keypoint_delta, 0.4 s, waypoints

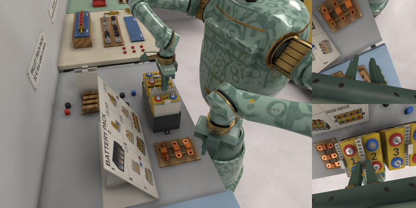R 40 569 727, -1 100 -1, -23 0 97, 11. L 169 557 388, -1 100 -1, 90 0 -44, 26. Base. Camera 772, 1 68 74, 100 -1 0

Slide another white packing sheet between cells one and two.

R500530500499499504501499495 L500500500 B500500500
